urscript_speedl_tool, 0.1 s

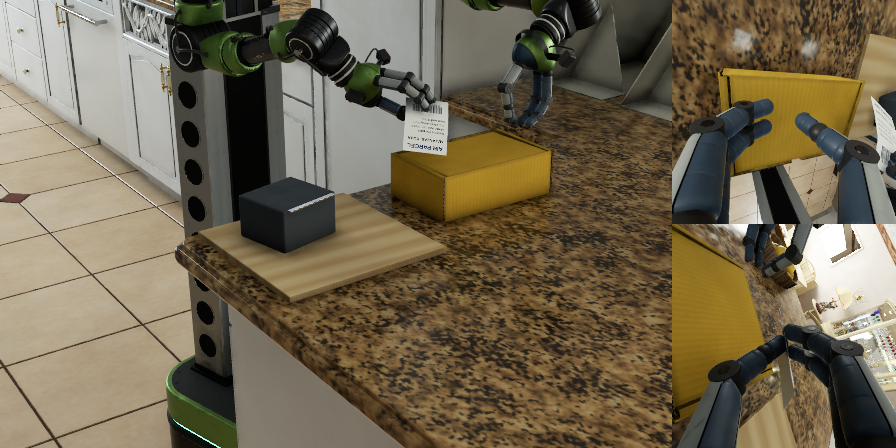R 143 545 1773, 89 25 -38, 4 -87 -49, 0, tips 0 -5 145, 12 8 146, -12 9 146. L 315 575 1795, -26 92 -28, -79 -37 -49, 22, tips 0 20 145, 12 -19 147, -12 -19 147. Base. Camera 1651, -1 40 92, 100 2 0

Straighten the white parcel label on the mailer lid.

speedl(in_tool([0.090, -0.039, 0.106, 0.38, 0.97, -0.20]), a=5) # right
rq_move(255) # right
set_thumb([0.000, 0.000, 0.000]) # right
set_index([0.000, 0.000, 0.000]) # right
set_middle([0.000, 0.000, 0.000]) # right
speedl(in_tool([0.000, 0.000, 0.000, 0.00, 0.00, 0.00]), a=5) # left
rq_move(210) # left
set_thumb([0.000, 0.000, 0.000]) # left
set_index([0.000, 0.000, 0.000]) # left
set_middle([0.000, 0.000, 0.000]) # left
set_base([0.000, 0.000, 0.00])
